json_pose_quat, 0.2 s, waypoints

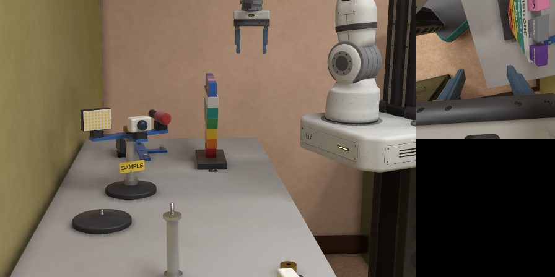R 180 -356 345, 0 1 -100, 85 -53 -1, 70. Base. Camera 1187 1431 533, -42 -88 -22, -90 43 0
{"arm": {"position": [0.180, -0.356, 0.345], "rotation": [0.003, -0.874, -0.486, -0.001], "gripper": 0.070}, "base": [0.000, 0.000, 0.000]}

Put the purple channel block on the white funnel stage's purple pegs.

{"done": true}
